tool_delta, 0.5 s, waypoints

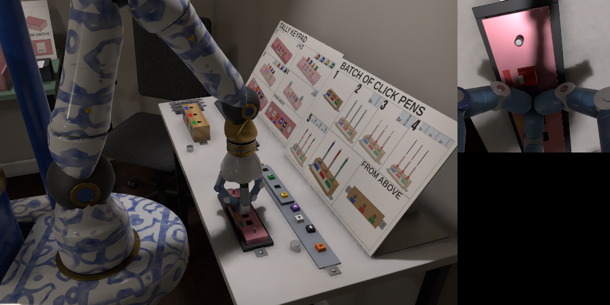R 20 571 709, 1 100 0, 92 0 -39, 4, tips 0 -11 130, 8 5 130, -8 5 130. Camera 596, -1 52 86, 100 2 0

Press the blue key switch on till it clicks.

R501501491500500500496t500500501i499499500m501500500
